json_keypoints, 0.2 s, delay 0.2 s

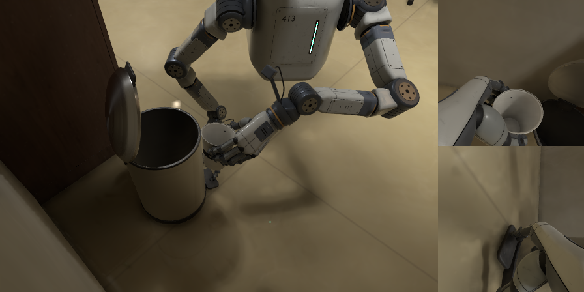R 156 -277 28, 31 -53 -79, 89 46 3, 96, tips 15 -13 123, 24 106 124, 6 107 125, -10 40 66, -21 39 60. L 387 -220 462, -34 -70 -63, -90 44 0, 67, tips 15 -6 124, 21 -89 125, 5 -89 126, -12 -84 122, -27 -85 110. Camera 900 -224 1066, -64 0 -77, 2 100 -2
{"right": {"points": [119.5, -212.6, 122.1, 104.9, -303.6, 25.8, 207.6, -249.9, 29.3], "thumb": [15.0, -12.7, 122.5], "index": [23.7, 105.8, 124.3], "middle": [6.1, 106.6, 124.8], "ring": [-9.8, 40.5, 66.1], "little": [-20.9, 39.2, 59.6]}, "left": {"points": [427.6, -136.1, 538.5, 348.0, -200.3, 462.2, 426.3, -238.7, 462.6], "thumb": [14.7, -6.5, 124.5], "index": [21.0, -88.6, 125.5], "middle": [4.6, -88.6, 126.0], "ring": [-12.2, -84.3, 121.5], "little": [-27.1, -85.4, 109.6]}}

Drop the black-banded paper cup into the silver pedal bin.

{"right": {"points": [119.6, -210.6, 115.9, 101.6, -303.1, 21.6, 204.0, -248.6, 20.0], "thumb": [15.0, -12.8, 122.5], "index": [33.6, 99.6, 125.9], "middle": [6.2, 106.6, 124.8], "ring": [-9.9, 40.7, 66.1], "little": [-21.3, 39.1, 58.9]}, "left": {"points": [390.1, -202.0, 543.0, 310.1, -261.0, 466.7, 371.2, -299.4, 466.5], "thumb": [15.5, -16.4, 124.4], "index": [20.7, -81.9, 125.6], "middle": [4.9, -85.4, 125.9], "ring": [-12.3, -85.0, 121.5], "little": [-27.1, -85.5, 109.6]}}
